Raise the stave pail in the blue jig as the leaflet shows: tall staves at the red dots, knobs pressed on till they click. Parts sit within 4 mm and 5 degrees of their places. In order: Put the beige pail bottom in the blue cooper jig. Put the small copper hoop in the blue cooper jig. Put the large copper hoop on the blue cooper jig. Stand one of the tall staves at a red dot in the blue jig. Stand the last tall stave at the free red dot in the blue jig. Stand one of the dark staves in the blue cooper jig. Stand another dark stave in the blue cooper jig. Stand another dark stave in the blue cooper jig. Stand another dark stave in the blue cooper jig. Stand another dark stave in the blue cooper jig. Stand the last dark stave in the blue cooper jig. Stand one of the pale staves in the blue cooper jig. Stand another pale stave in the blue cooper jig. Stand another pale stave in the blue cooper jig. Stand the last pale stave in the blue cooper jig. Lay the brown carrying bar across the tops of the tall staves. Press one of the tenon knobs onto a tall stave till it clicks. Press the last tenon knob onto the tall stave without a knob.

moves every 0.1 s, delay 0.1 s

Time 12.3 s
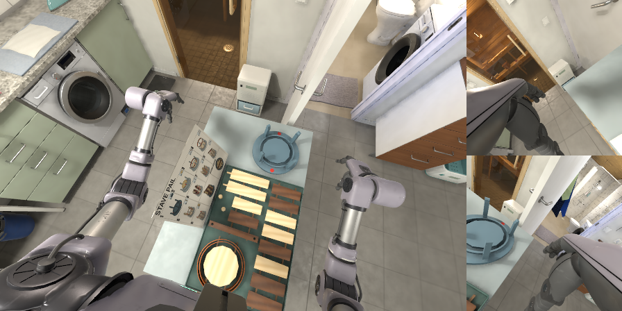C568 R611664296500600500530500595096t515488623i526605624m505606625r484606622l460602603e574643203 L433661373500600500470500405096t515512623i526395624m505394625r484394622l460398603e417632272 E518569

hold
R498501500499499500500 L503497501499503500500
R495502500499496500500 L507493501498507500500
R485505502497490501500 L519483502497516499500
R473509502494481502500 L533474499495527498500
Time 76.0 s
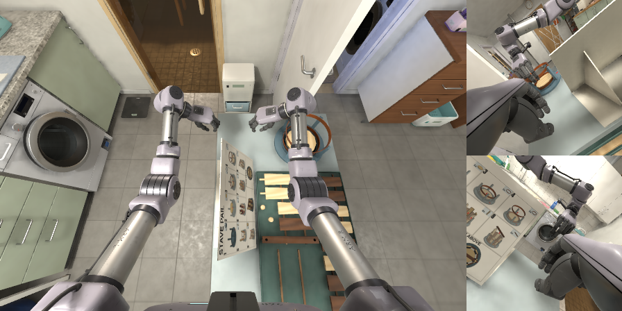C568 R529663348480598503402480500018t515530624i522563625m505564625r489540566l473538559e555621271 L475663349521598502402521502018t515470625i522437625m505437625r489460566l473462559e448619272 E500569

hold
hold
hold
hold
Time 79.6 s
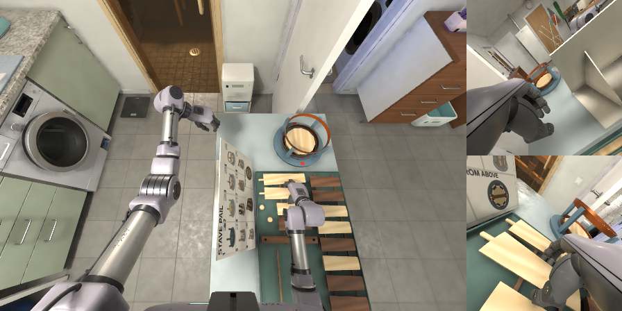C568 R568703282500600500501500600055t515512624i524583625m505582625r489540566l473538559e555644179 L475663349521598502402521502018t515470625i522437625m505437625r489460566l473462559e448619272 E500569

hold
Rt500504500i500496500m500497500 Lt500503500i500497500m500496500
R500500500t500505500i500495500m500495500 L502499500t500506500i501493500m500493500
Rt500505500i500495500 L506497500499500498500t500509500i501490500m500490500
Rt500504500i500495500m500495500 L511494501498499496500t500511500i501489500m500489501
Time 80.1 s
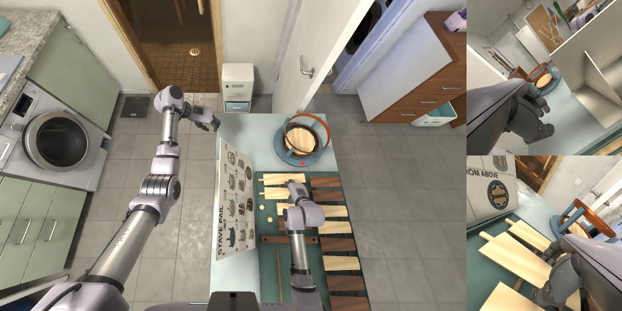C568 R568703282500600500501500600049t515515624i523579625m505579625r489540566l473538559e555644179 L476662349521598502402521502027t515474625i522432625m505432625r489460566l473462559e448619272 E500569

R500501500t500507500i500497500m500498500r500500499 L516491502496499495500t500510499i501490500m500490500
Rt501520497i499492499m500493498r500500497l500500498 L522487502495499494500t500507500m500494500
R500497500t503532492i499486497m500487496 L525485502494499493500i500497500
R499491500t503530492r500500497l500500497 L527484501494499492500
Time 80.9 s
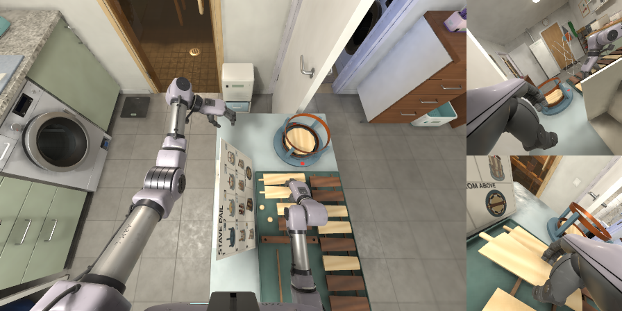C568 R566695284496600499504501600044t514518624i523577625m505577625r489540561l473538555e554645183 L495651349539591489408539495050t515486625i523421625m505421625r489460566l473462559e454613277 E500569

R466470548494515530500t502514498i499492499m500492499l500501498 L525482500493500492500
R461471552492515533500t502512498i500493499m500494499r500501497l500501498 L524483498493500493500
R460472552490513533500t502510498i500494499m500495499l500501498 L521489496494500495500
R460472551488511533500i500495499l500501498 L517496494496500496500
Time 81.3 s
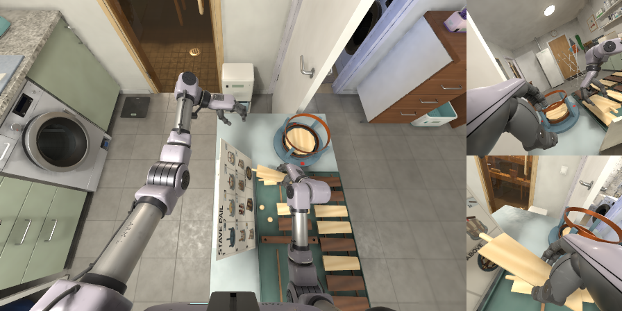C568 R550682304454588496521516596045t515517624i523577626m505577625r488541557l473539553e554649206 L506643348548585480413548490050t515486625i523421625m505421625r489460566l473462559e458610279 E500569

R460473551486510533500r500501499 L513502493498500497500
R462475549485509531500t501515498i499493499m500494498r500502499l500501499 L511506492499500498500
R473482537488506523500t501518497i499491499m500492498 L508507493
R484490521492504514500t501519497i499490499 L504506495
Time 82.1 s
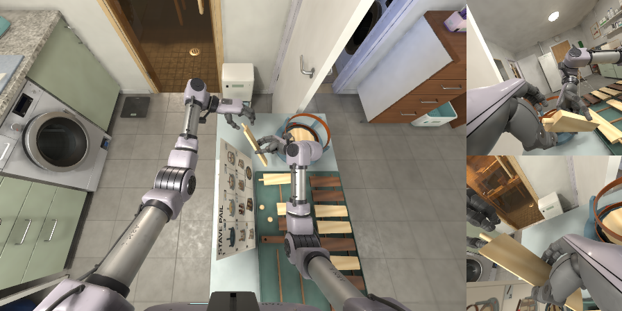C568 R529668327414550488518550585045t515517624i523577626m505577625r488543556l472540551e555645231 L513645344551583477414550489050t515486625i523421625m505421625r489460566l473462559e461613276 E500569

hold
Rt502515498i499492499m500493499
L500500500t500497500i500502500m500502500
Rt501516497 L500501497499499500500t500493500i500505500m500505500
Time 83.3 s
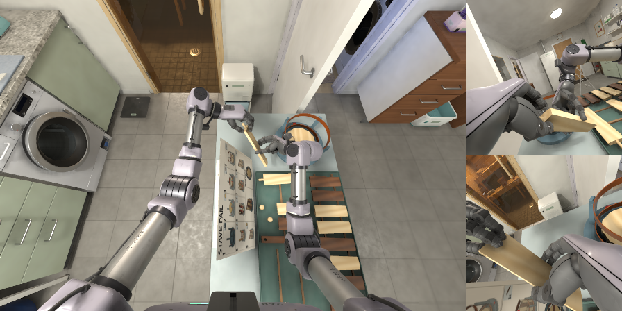C568 R529668327414550489518550585045t515517624i523577625m505577625r488543556l472540551e555645231 L515649340552583477414550485013t515467625i522439626m505439625r489460566l473462559e463619271 E500569

Lt503475489i499512495m500511494r500500497
Lt503478491m500511495l500500497
Lr500500497
Rt501511498i500494499m500495499 L500499500t503478491i499512496m500512495r500500497l500500498
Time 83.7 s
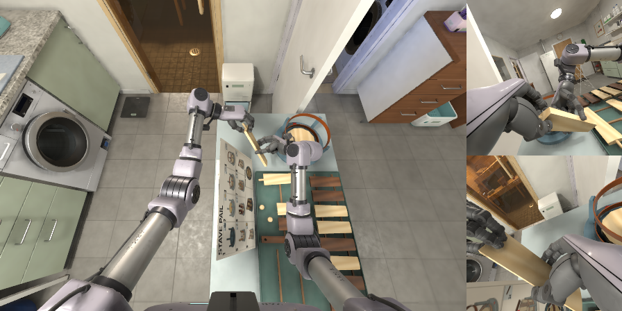C568 R529668327414550489518550585045t515517624i523577625m505577625r488543556l472540551e555645231 L515650340552583478414550485009t515464624i522440625m505440625r489460563l473462557e463619270 E500569

R500498500t500504500i500498500m500498500 L500498500l500500498
R500497500t500499500i500501500m500501500 L500497500m500511495r500500497l500500498
R500497500 L500497500t503479492i499511496l500499498
Ri500501500m500501500 Lt503481493m500510496r500499497l500499498
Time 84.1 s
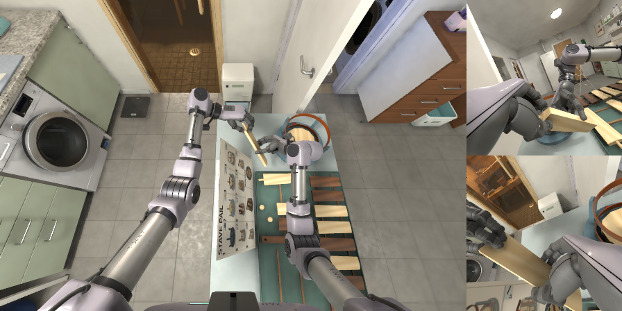C568 R529667327414550489518550585048t515515624i523578626m505578625r488543556l472540551e555645231 L515649340552583477414550485009t515464624i522440625m505440625r489460559l473462554e463619270 E500569

Rt500499500i500501500m500501500 Li499510497l500499498
R502499501t500497500i500503500m500503500 Lt502482494i499509497m500509496r500499498l500499498
R507496502t500493500i501507500m500507500r500499503l500499502 Lt502483494r500499499
R514493502500500499500t500493500i501507500m500507500r500498506l500498505 L500499501t502484494m500508496r500499499l500499499
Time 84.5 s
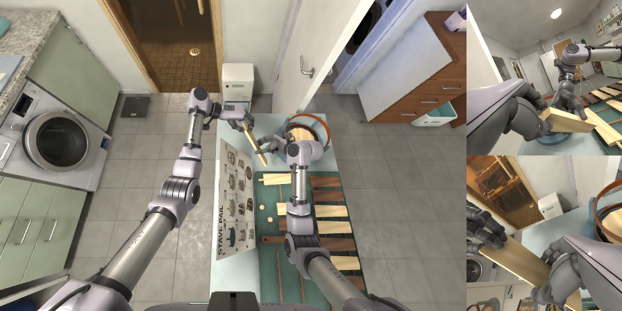C568 R530667328414550489518550585052t515513624i524581626m505581625r488543556l472540551e556645231 L515649340552583477414550485009t515465624i522440625m505440625r488459557l472460552e463619270 E500569

R521491500501499498500i500504500r500497507l501498506 L497494503500499501500i499508497r500498499
R525492498503499495500r500498506l500499505 L491486507500498501500t502485495m500507497
R525503491507497489500r500499504l500500504 L481470514500496503500
R523516484511494482500r500500503 L471455520500494504500t502484494i499509497m500508496
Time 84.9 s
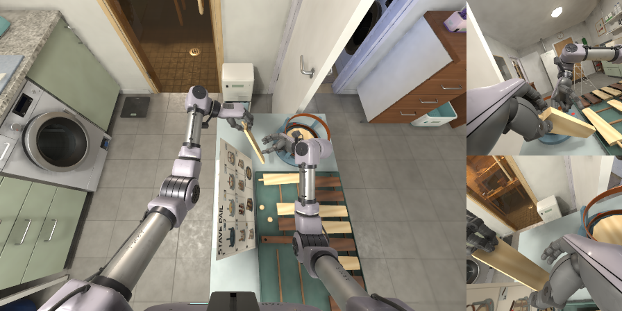C568 R539664327417555489520546586064t515507624i524586626m505587625r489540564l473538557e564645230 L513645342551583479414548484009t515465624i522440625m505440625r488457556l472460551e461618272 E500569

R521524479512493477500 L465447521500493505500
R522526475513492474500 L462444520501492506500
R523526474512491474500 L462445517501491506500
R525526473510491473500 L459446515500489506500t502482493
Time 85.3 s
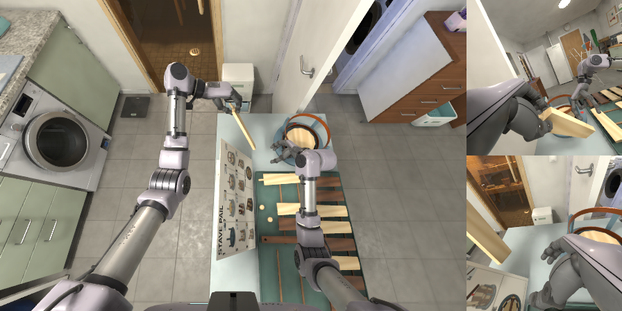C568 R549674318441581494521523595064t515507624i524586626m505587625r489540566l473538559e561648217 L498623351546588485413541475009t515465624i522440625m505440624r488457555l472460551e453612278 E500569

R525526473508490473500 L454451514500487506500i499510496m500509496
R524525472507489473500 L448459514501485506500t502481493
R523525472506489474500 L444479511502484506500
R521524473504489475500 L442500509502483507500
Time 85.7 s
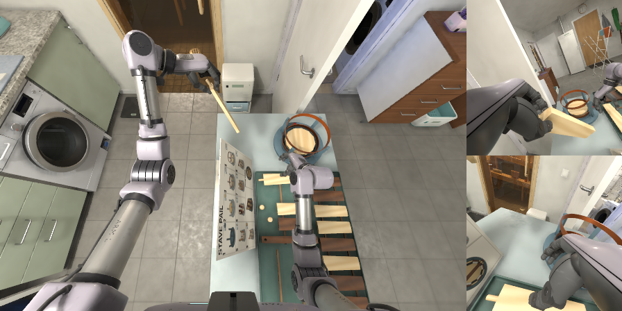C568 R561686307477597498512505599064t515507624i524586626m505587625r489540566l473538559e557648202 L477604357540591495416534458009t515465624i522441625m505440624r488457555l472460551e441607281 E500569

R515518480502492482500 L449526504502485506500
R509511488501495489500 L459539501502488506500t502480493m500510496
R505505495 L473535499501492504500i499511496
R501502499500499498500 L487519499501496502500
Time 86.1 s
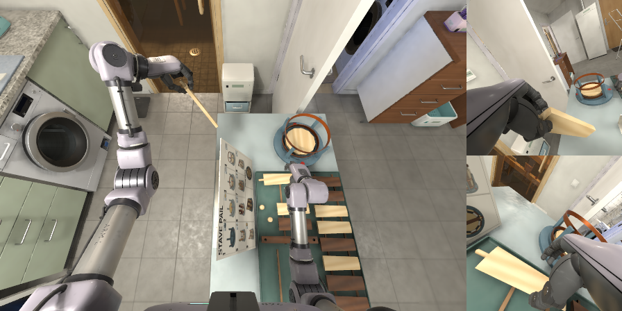C568 R568692299500600500502500600064t515507624i524586626m505587625r489540566l473538559e555648196 L457615359532595504423528442009t514465624i522441625m505440625r488457555l472460551e432615275 E500569

L495507500t503481493
R500500500
Lt503482494i499509497m500509496
Lt502483494
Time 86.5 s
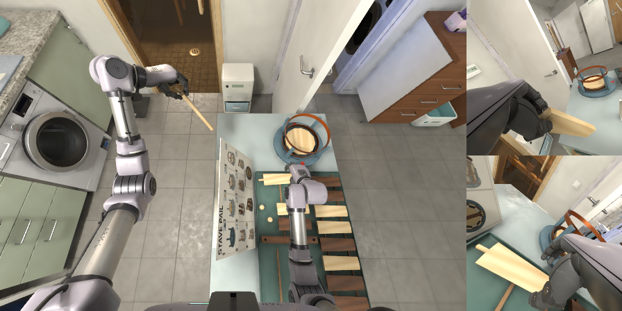C568 R568693299501600500501500600064t515507624i524586626m505587625r489540566l473538559e555648196 L455618359531595506424528441009t515465624i522441625m505440625r488457555l472460551e431616273 E500569

Lm500508496
Lt502484494
R499502501500499501500
R498507503500496501500
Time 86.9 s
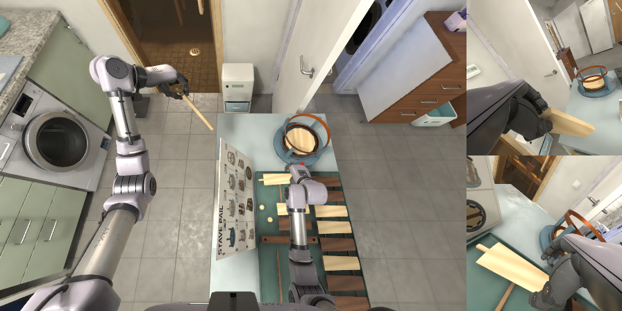C568 R568693299501600500501500600064t515507624i524586626m505587625r489540566l473538559e555648196 L455618359531595506424528441009t515465624i522440625m505440625r488457555l472460551e431616273 E500569

R497512503500495501500
R498514501 L500500500
R499515500500499500500
R500514500 Lt502483494
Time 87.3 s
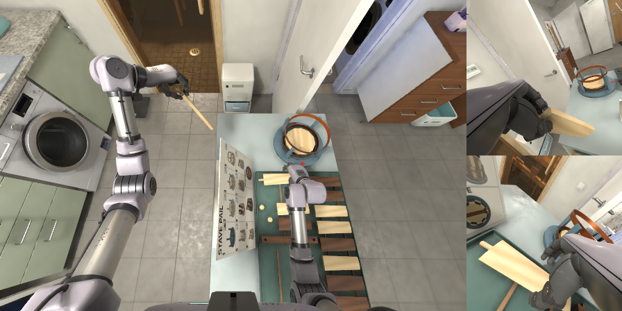C568 R567697300499600500496500600064t515507624i524586626m505587625r489540566l473538559e556648197 L455618359531595506424528441009t515465624i522440625m505440625r488457555l472460551e431616273 E500569

R500512500
R500510500
R500508500
R500506500
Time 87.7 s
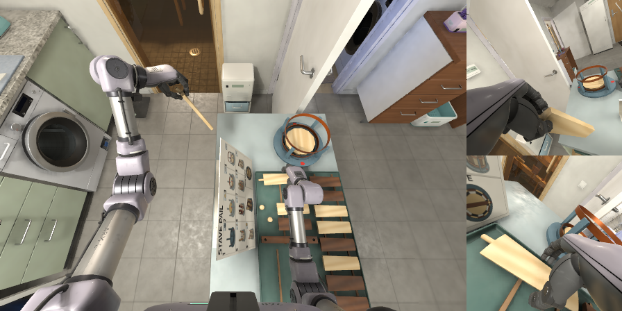C568 R567702301500600501496499600064t515507624i524586626m505586625r489540566l473538559e556648197 L455618359531595506424528441009t515465624i522440625m505440625r488457555l472460551e431616273 E500569

R500506499
R500506498
Ri500502500m500503501
hold
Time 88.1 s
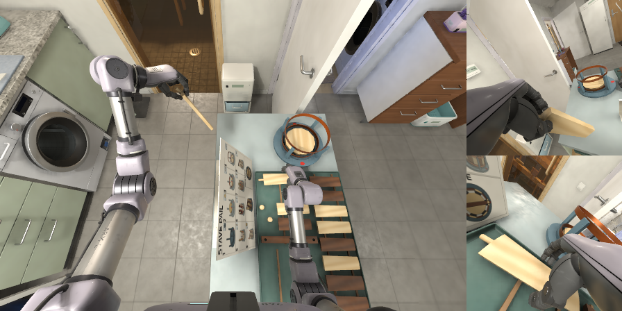C568 R567702301499600502496498600063t515507624i524585625m505584625r489540566l473538559e556648197 L455618359531595506424528441009t515465624i522440625m505440625r488457555l472460551e431616273 E500569

Rm500504501
Rt500504500i500497500m500497501
R500505498t500507500i499493500m500495501
Rt500510500i499494500
Rt500505500m500495500
Rt500504500i500495500m500495500
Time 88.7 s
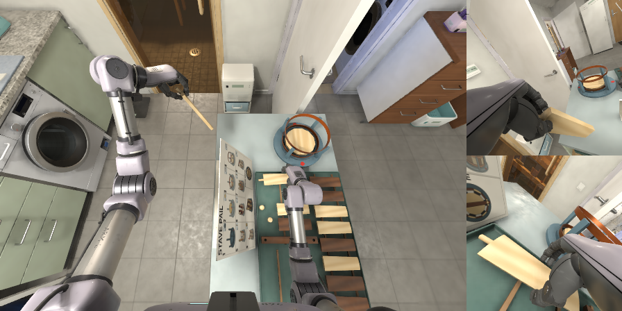C568 R567702301500600502496498600052t515514624i524581625m505582625r489540566l473538559e556648197 L455618359531595506424528441009t515465624i522440625m505440625r488457555l472460551e431616273 E500569

Rt500498500i500499500
R500504496t501500500m500500501
R500500496t501514498i499493499m500496499r500500499l500500499
R500492497t502528494i499486498m500490497r500500497l500500497
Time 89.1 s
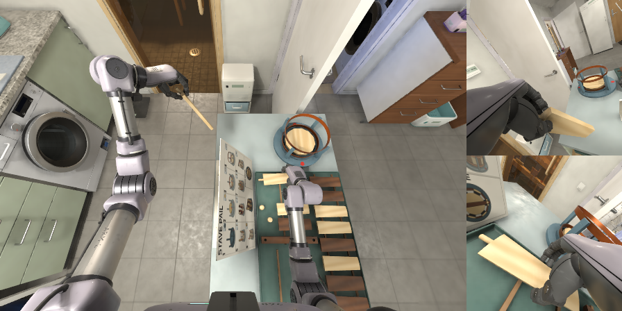C568 R567702301499600502496498600052t515514624i524582625m505580626r489540566l473538559e556648197 L455618359531595506424528441009t515465624i522440625m505440625r488457555l472460551e431616273 E500569

R500480498t502534491i499482498m500483495
R500476500t503530491i499485498m500486496r500500497
R500483500t503526493i499485498m500483496r500500497l500500498
R499492500t503521495i499487498m500486497l500500498
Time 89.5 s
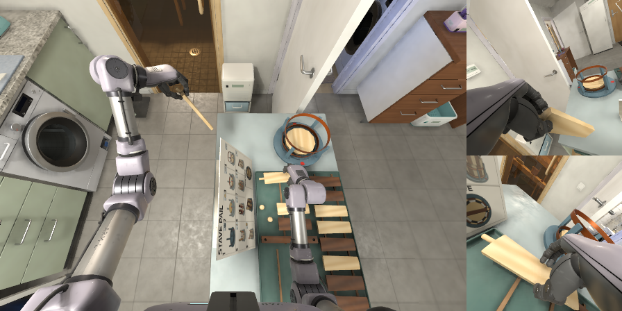C568 R567695300500600500496500600041t514522624i523577625m505579625r489540562l473538556e556648197 L455618359531595506424528441009t515465624i522440625m505440625r488457555l472460551e431616273 E500569

Rt503516496i499490498m500488497r500500497l500500498
R500498501t503512498i499493499m500491498r500501497l500501498
Rt502508499i500495499m500493498l500501498
Rt502505500i500496500m500495499r500501498l500501498
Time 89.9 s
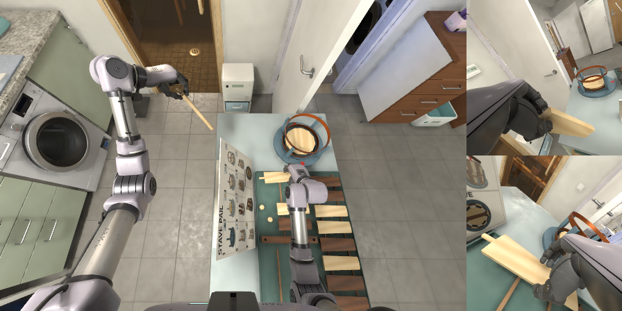C568 R567693300500600500496500600042t515521624i523577625m505578626r488541558l473539554e556648197 L455618359531595506424528441009t515465624i522440625m505440625r488457555l472460551e431616273 E500569

Rt501504500i500498500m500496499r500501499
Rt500503499m500497499
Rt499496500m500499500r500499506l500499505 B501498495
R500501500 B502496487
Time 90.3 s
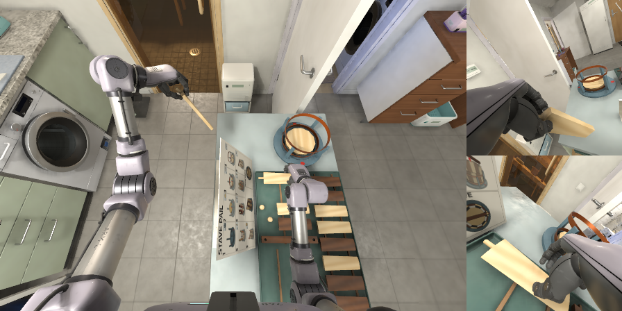C568 R567693300500600500496500600036t516523624i523575625m505575625r488542557l473539552e556648197 L455618359531595506424528441009t515465624i522440625m505440625r488457555l472460551e431616274 E500569

Rr500499506l500499505 B503494477
R501500500r500500504l500499504 B505491468
B506489458
Rl500500501 B507486449
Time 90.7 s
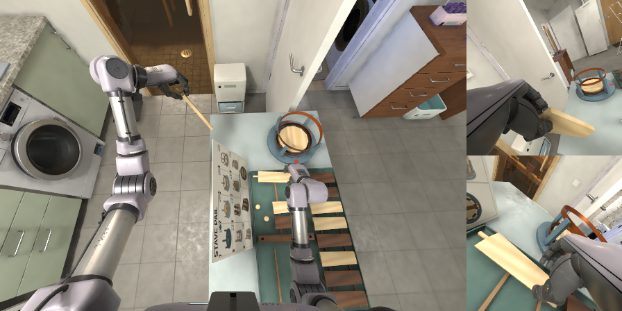C568 R567694300499600500496500600041t515519624i523575625m505575625r489540565l473537559e557648196 L455618359531595506424528441009t515465624i522440625m505440625r488457555l472460551e433616275 E500569

B508484442
B509482435
B510481431
B510480424
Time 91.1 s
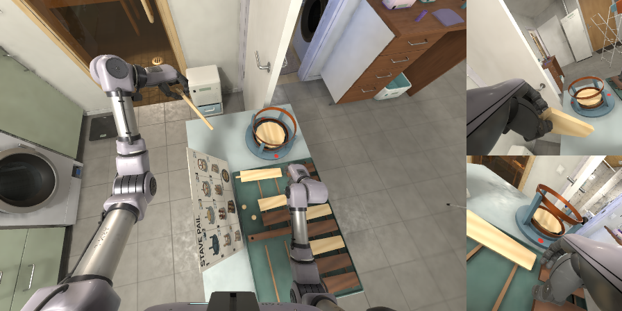C568 R567693300499600500496500600041t515519624i523575625m505575625r489540566l473538559e557648196 L455618359531595506424528441009t515465624i522440625m505440624r488457555l472460551e434616276 E500569

B511478420
B511478419
Lt501483494i499510496 B511477416
B511477416
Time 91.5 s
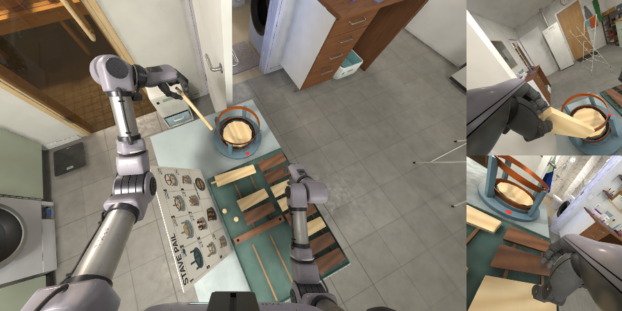C568 R567694300499600500496500600041t515519624i523575625m505575625r489540566l473538559e558648196 L455618359531595506424528441009t515465624i522440625m505440624r488457555l472460551e434616276 E500569

B511477416
B511477417
B510479422
B510480425
